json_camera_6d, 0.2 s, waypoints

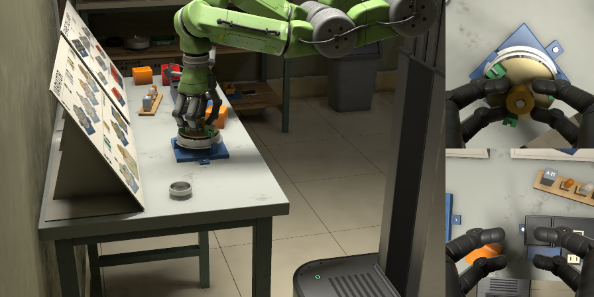R -78 -205 1651, -31 90 30, -26 -38 89, 30, tips 18 -23 131, 18 23 131, -18 23 131, -18 -23 131. L -58 -52 1465, 1 91 40, 53 -35 78, 24, tips 18 20 130, 18 -20 131, -18 -21 131, -18 21 131. Base. Camera 605, -1 -91 -40
{"right": {"position": [-0.078, -0.205, 1.651], "rotation": [-0.912, -0.201, -0.357, -0.263, -0.382, 0.886], "gripper": 0.030, "thumb": [0.018, -0.023, 0.131], "index": [0.018, 0.023, 0.131], "middle": [-0.018, 0.023, 0.131], "ring": [-0.018, -0.023, 0.131]}, "left": {"position": [-0.058, -0.052, 1.465], "rotation": [-0.849, -0.206, 0.486, 0.528, -0.347, 0.775], "gripper": 0.024, "thumb": [0.018, 0.020, 0.130], "index": [0.018, -0.020, 0.131], "middle": [-0.018, -0.021, 0.131], "ring": [-0.018, 0.021, 0.131]}, "base": [0.000, 0.000, 0.000]}

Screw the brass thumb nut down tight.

{"right": {"position": [-0.078, -0.205, 1.651], "rotation": [-0.912, -0.201, -0.357, -0.263, -0.382, 0.886], "gripper": 0.030, "thumb": [0.018, -0.023, 0.131], "index": [0.018, 0.023, 0.131], "middle": [-0.018, 0.023, 0.131], "ring": [-0.018, -0.023, 0.131]}, "left": {"position": [-0.058, -0.061, 1.460], "rotation": [-0.848, -0.203, 0.489, 0.529, -0.349, 0.773], "gripper": 0.027, "thumb": [0.018, 0.020, 0.130], "index": [0.018, -0.023, 0.132], "middle": [-0.018, -0.021, 0.130], "ring": [-0.018, 0.021, 0.131]}, "base": [0.000, 0.000, 0.001]}
